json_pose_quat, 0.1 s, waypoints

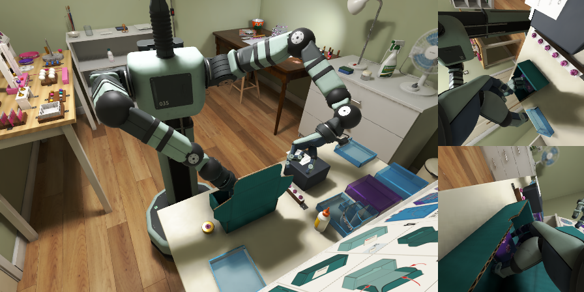R 489 148 23, 33 5 -94, -15 99 0, 44, tips 12 0 104, 13 78 105, 5 37 62, -8 34 55. L 516 308 170, 55 -48 -68, 77 60 20, 31, tips 13 -9 104, 13 -69 105, 5 -37 62, -8 -34 55. Base. Camera 919 -78 670, -73 24 -63, 31 95 0
{"right": {"position": [0.489, 0.148, 0.023], "rotation": [0.168, -0.075, 0.983, 0.014], "gripper": 0.044, "thumb": [0.012, 0.000, 0.104], "index": [0.013, 0.078, 0.105], "middle": [0.005, 0.037, 0.062], "ring": [-0.008, 0.034, 0.055]}, "left": {"position": [0.516, 0.308, 0.170], "rotation": [0.390, 0.436, 0.806, -0.088], "gripper": 0.031, "thumb": [0.013, -0.009, 0.104], "index": [0.013, -0.069, 0.105], "middle": [0.005, -0.037, 0.062], "ring": [-0.008, -0.034, 0.055]}, "base": [0.000, 0.000, 0.000]}

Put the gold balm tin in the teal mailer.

{"right": {"position": [0.489, 0.144, 0.061], "gripper": 0.045, "thumb": [0.011, 0.000, 0.104], "middle": [0.005, 0.037, 0.061], "ring": [-0.008, 0.034, 0.056]}}
